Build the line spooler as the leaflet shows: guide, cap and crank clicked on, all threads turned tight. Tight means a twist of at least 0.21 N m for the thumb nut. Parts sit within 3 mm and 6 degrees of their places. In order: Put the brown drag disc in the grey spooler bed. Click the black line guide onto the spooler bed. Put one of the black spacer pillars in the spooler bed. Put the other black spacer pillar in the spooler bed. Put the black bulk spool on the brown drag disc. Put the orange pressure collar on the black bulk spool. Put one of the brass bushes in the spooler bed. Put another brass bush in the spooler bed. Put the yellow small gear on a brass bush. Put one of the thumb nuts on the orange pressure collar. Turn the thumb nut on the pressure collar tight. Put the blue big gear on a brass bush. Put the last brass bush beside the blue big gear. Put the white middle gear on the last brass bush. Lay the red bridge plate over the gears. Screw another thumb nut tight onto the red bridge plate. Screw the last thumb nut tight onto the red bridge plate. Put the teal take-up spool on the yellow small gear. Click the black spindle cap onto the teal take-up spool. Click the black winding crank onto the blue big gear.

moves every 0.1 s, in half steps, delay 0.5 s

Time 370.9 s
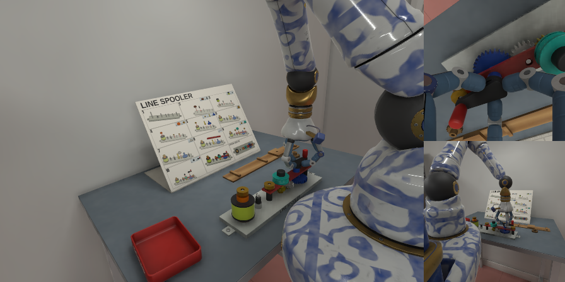C520 R556580403500600500406500533024t500480631i517509631m482511631e528456357

R501408498498500499500t500491505i511506507m490506507e520468433
R503400499t500487510i512507511m489507511e518472432
R502404501t500489512i511507512m490506511e518478439
R500420500t500493508m493504508e515486453
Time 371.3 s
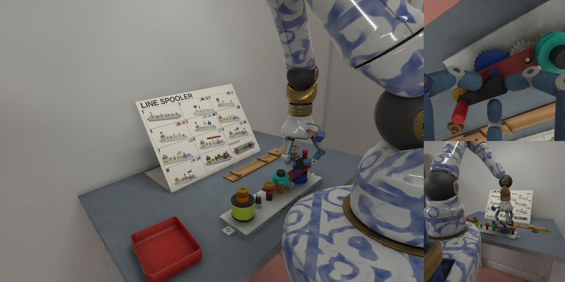C520 R556578403500600500406500533032t500475632i520511631m479512631e528455355

R500442500m496502503
R500470500t500498501i501500501
Rt500499499
Rt500498500
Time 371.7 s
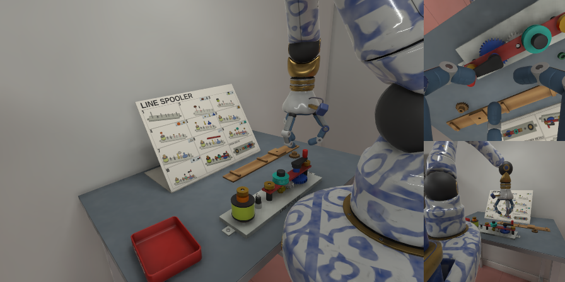C520 R556560403500600501405500533054t500466637i530517638m470518638e533448342

Rt500499500
hold
R500498500
hold
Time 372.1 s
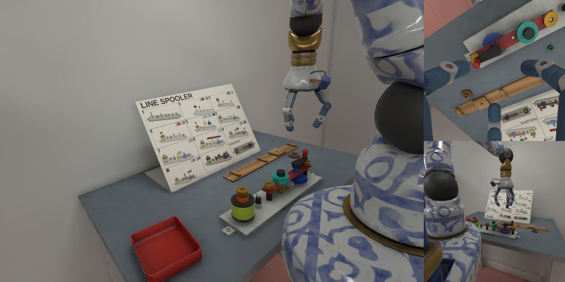C520 R556547403500600500405500533069t500459646i537522646m463522645e535446334

hold
hold
hold
hold
hold
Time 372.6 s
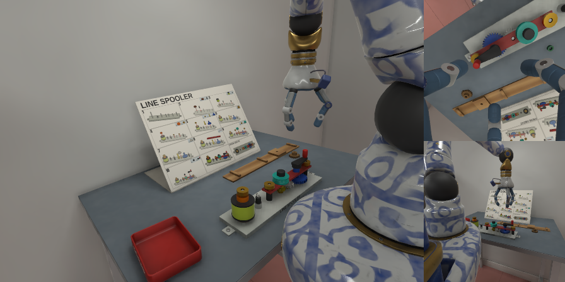C520 R556547403500600500405500533070t500457645i537521646m463522645e535446335

hold
hold
hold
hold
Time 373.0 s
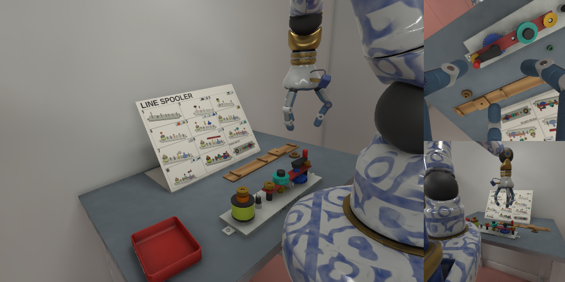C520 R556547403500600500405500533070t500457645i537521646m463522645e535446334

hold
hold
hold
hold
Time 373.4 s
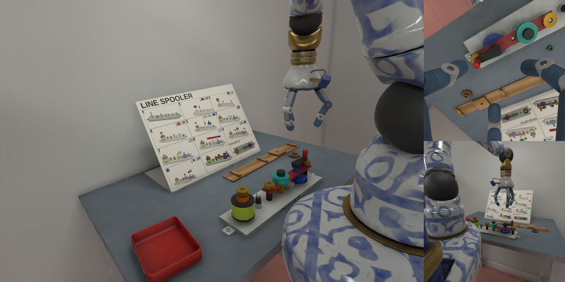C520 R556547403500600500405500533070t500457645i537521646m463522645e535446334

done
